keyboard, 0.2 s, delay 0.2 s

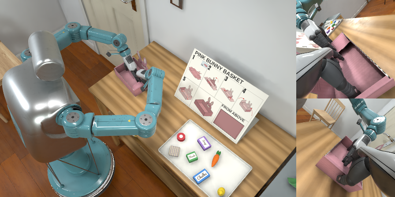R -134 1220 932, -6 99 8, -59 -10 80, 21, tips 15 21 124, 15 72 125, 6 43 74. L -201 1257 1026, 0 100 0, -59 0 80, 73, tips 15 13 122, 16 -107 123, 7 -44 75. Base. Camera 1268, -7 83 56, 100 8 0

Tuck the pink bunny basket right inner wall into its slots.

R> d3 f4 s3 k2 l2 x11 thumb 0 3 0 index 0 -3 -1 middle 0 0 -3 L> x16 index 0 3 0
